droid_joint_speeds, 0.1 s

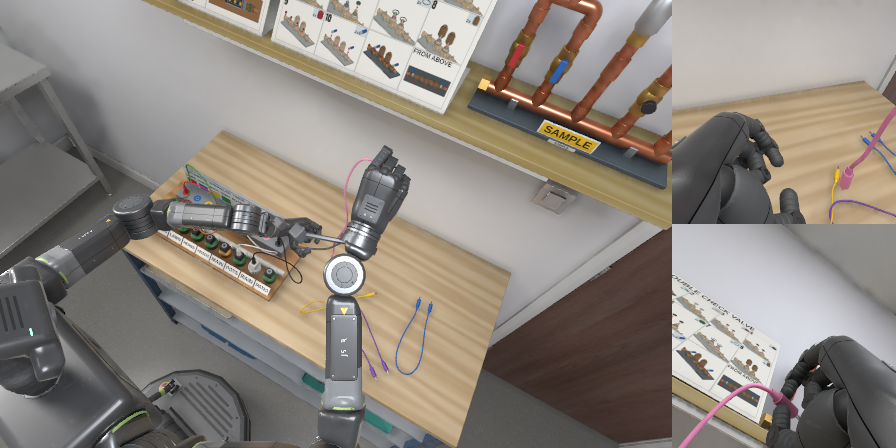R joints 121 52 -87 88 11 -24 86, 621 -237 1525, 95 26 -18, 17 5 98, 1, tips 18 35 106, 19 56 108, 7 45 63, -10 43 56, -22 42 50. L joints 78 13 -69 79 50 -56 86, 603 -110 1082, 5 -67 -74, -100 -8 1, 13, tips 18 -28 106, 18 -67 108, 7 -44 74, -10 -40 66, -21 -39 60. Torso joints 331. Base. Camera 151 -430 2035, 49 28 -83, 63 -77 10

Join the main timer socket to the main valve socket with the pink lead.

[0.07, 0.00, -0.04, 0.00, 0.08, 0.00, -0.04, 1.00, 0.000, 0.000, 0.000, 0.000, 0.000, 0.000, 0.000, 0.000, 0.000, 0.000, 0.000, 0.000, 0.000, 0.000, 0.000, 0.01, -0.06, 0.00, -0.06, -0.01, 0.01, -0.01, 0.87, 0.000, 0.000, 0.000, 0.000, 0.000, 0.000, 0.000, 0.000, 0.000, 0.000, 0.000, 0.000, 0.000, 0.000, 0.000, 0.000, 0.000, 0.000, 0.00]
